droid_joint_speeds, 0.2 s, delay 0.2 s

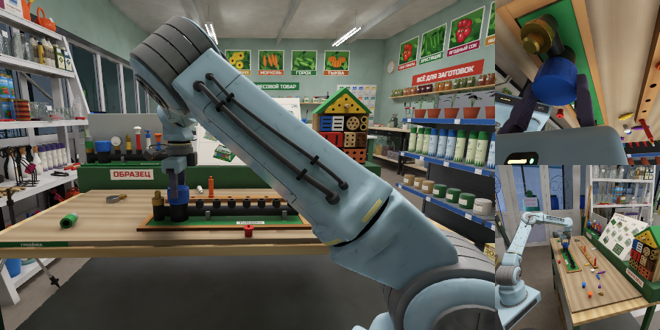R joints -28 49 -61 81 17 89 78, 635 -48 102, 0 0 -100, 64 -76 0, 52. Torso joints 449. Base. Camera 42 324 288, 67 -72 -18, -73 -69 0

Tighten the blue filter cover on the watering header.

[0.00, 0.00, -0.02, 0.00, 0.00, 0.02, 0.09, 0.42, 0.000, 0.000, 0.000, 0.00]
